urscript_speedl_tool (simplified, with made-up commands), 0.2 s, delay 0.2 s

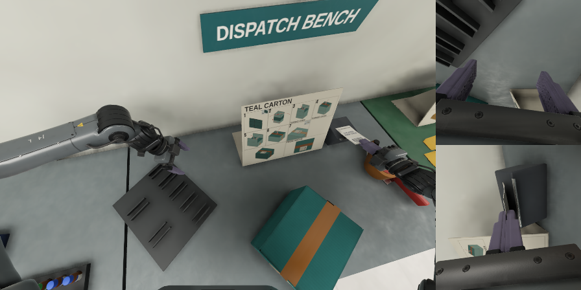R 639 576 291, -22 37 90, 8 93 -36, 0. L -144 573 208, 42 91 -5, 12 0 99, 94. Base. Head 0 64. Camera 687, 0 90 44, 100 0 0

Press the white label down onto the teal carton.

right: speedl(in_tool([-0.002, -0.098, -0.038, 0.00, 0.00, 0.00]), a=5)
right: rq_move(254)
left: speedl(in_tool([-0.008, -0.149, -0.093, 0.57, 0.71, -0.41]), a=5)
left: rq_move(0)
set_base([0.000, 0.000, 0.00])
set_head([0.00, 0.00])
